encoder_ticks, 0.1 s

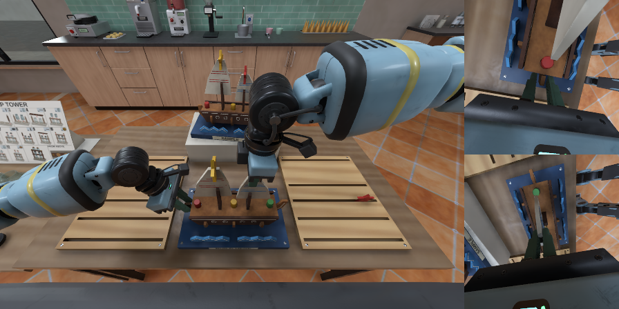R joints 135 24 -104 114 -74 75 -4, 402 -51 213, 1 4 -100, -100 -1 -1, 8. L joints 85 52 -76 122 81 -69 -25, 403 141 75, 0 -41 -91, -100 0 0, 20. Torso joints 435. Base. Head 0 47. Camera 178 0 545, 68 0 -73, 0 -100 0
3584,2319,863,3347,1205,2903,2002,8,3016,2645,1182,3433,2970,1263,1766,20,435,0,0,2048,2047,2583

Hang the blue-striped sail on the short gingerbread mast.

3573,2326,858,3354,1192,2889,2003,0,3015,2643,1182,3433,2970,1265,1766,20,435,0,0,2048,2047,2583
